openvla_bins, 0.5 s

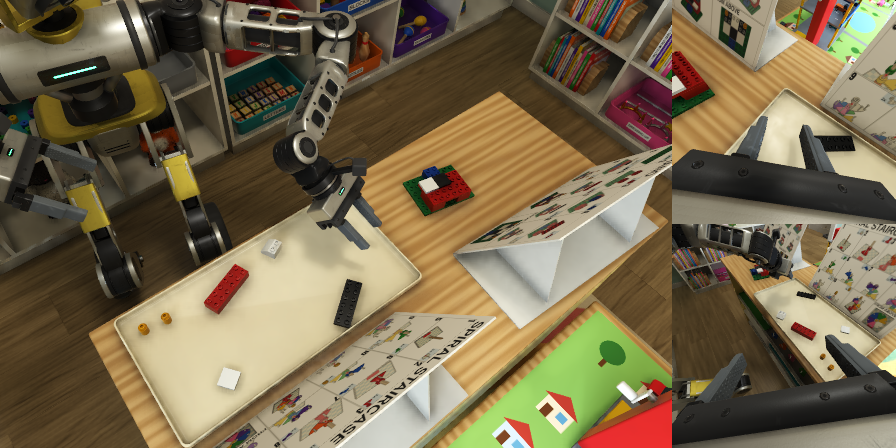R -401 -57 815, 79 29 53, 20 71 -68, 110. L 60 16 964, 62 66 43, -45 74 -50, 46. Camera 902, 4 -55 -83

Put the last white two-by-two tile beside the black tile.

128 128 128 128 128 128 255 79 171 97 125 167 187 106
